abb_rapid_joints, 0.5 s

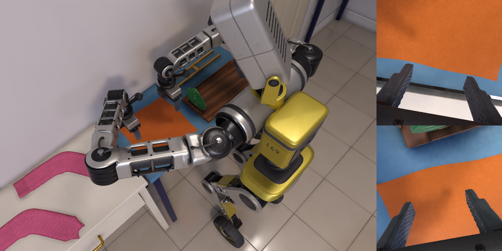R joints 90 -5 -96 77 -88 85 -5, 404 105 876, 0 0 -100, -100 6 0, 70. L joints 113 63 -124 109 96 -75 -51, 412 309 877, 0 0 -100, -100 5 0, 70. Torso joints 358. Base. Camera -206 489 1796, 43 -32 -84, -69 -72 -8
T_ROB_R: MoveAbsJ [90.4,-5.1,-95.7,77.1,-88.3,84.5,-4.8], vmax, fine, tool0;
T_ROB_R: g_MoveTo 70.1;
T_ROB_L: MoveAbsJ [112.9,63.1,-123.5,108.9,95.6,-74.7,-50.8], vmax, fine, tool0;
T_ROB_L: g_MoveTo 70.3;
Set_torso [358.2];
Set_base [0.0,0.0,0.0];

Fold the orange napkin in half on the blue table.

T_ROB_R: MoveAbsJ [87.5,-5.2,-98.1,76.5,-90.7,81.8,-5.4], vmax, fine, tool0;
T_ROB_L: MoveAbsJ [108.9,62.6,-124.3,108.5,92.7,-70.8,-49.5], vmax, fine, tool0;
